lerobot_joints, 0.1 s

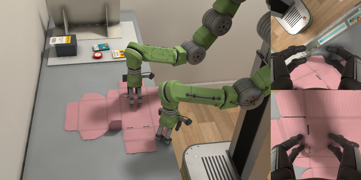R joints -18 24 4 83 124 143 51, 537 -52 16, 1 0 -100, 0 100 0, 70, tips 18 -43 145, 18 43 145, -18 43 145, -18 -43 145. L joints 1 -27 62 71 130 141 -3, 416 188 5, -7 -8 -99, 62 78 -10, 48, tips 19 32 130, 18 -32 131, -18 -32 131, -18 33 131. Torso joints 711. Base. Camera 668 1069 987, -9 -77 -63, -99 12 0
{"right_j1.pos": -17.6, "right_j2.pos": 24.1, "right_j3.pos": 4.1, "right_j4.pos": 82.6, "right_j5.pos": 123.8, "right_j6.pos": 143.0, "right_j7.pos": 51.5, "right_grip.pos": 56, "right_thumb_x.pos": 18.4, "right_thumb_y.pos": -43.3, "right_thumb_z.pos": 145.0, "right_index_x.pos": 18.4, "right_index_y.pos": 42.8, "right_index_z.pos": 145.1, "right_middle_x.pos": -18.4, "right_middle_y.pos": 43.1, "right_middle_z.pos": 145.1, "right_ring_x.pos": -18.4, "right_ring_y.pos": -43.4, "right_ring_z.pos": 145.3, "left_j1.pos": 1.4, "left_j2.pos": -26.9, "left_j3.pos": 61.5, "left_j4.pos": 70.7, "left_j5.pos": 130.0, "left_j6.pos": 140.7, "left_j7.pos": -3.4, "left_grip.pos": 38, "left_thumb_x.pos": 18.8, "left_thumb_y.pos": 31.9, "left_thumb_z.pos": 130.2, "left_index_x.pos": 18.4, "left_index_y.pos": -32.1, "left_index_z.pos": 130.8, "left_middle_x.pos": -18.4, "left_middle_y.pos": -32.2, "left_middle_z.pos": 131.0, "left_ring_x.pos": -18.4, "left_ring_y.pos": 33.5, "left_ring_z.pos": 131.1, "t1.pos": 711.3, "forward.pos": 0.0, "left.pos": 0.0, "turn_left.pos": 0.0}

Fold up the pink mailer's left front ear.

{"right_j1.pos": -17.6, "right_j2.pos": 24.1, "right_j3.pos": 3.3, "right_j4.pos": 82.2, "right_j5.pos": 125.2, "right_j6.pos": 141.4, "right_j7.pos": 52.5, "right_grip.pos": 55, "right_thumb_x.pos": 18.4, "right_thumb_y.pos": -43.6, "right_thumb_z.pos": 145.0, "right_index_x.pos": 18.4, "right_index_y.pos": 41.4, "right_index_z.pos": 146.0, "right_middle_x.pos": -18.4, "right_middle_y.pos": 43.6, "right_middle_z.pos": 144.4, "right_ring_x.pos": -18.4, "right_ring_y.pos": -36.1, "right_ring_z.pos": 146.2, "left_j1.pos": 0.8, "left_j2.pos": -27.6, "left_j3.pos": 64.3, "left_j4.pos": 70.0, "left_j5.pos": 128.0, "left_j6.pos": 143.7, "left_j7.pos": -5.1, "left_grip.pos": 38, "left_thumb_x.pos": 18.9, "left_thumb_y.pos": 32.0, "left_thumb_z.pos": 130.2, "left_index_x.pos": 18.4, "left_index_y.pos": -32.2, "left_index_z.pos": 130.8, "left_middle_x.pos": -18.4, "left_middle_y.pos": -32.6, "left_middle_z.pos": 130.9, "left_ring_x.pos": -18.4, "left_ring_y.pos": 31.6, "left_ring_z.pos": 130.5, "t1.pos": 710.8, "forward.pos": 0.0, "left.pos": -0.1, "turn_left.pos": 0.0}
